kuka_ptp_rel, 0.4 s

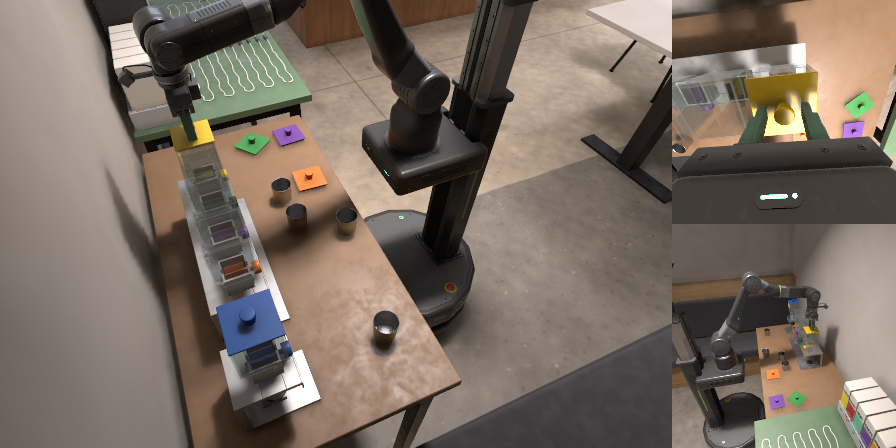R joints -5 42 57 -1 82 6, 662 -14 324, 0 -1 -100, -2 -100 1, 45. Torso joints 475. Base. Camera 652 853 912, -24 -61 -76, -92 39 -1

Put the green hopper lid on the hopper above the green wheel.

PTP_REL {A1 -0.01, A2 -0.60, A3 -0.97, A4 -0.65, A5 1.45, A6 0.57}
GRIP(44.5)
